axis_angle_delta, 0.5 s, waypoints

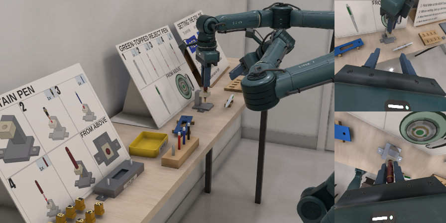R 578 -89 97, 0 0 -100, 55 -84 0, 19. L 439 -11 161, 65 -41 -64, -52 -85 0, 56. Camera 145 1498 579, 32 -88 -34, -94 -34 0

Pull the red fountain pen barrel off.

right position: 0.0 0.0 0.0; rotation: 0.00 0.00 -1.00 18.8; gripper: 2.1
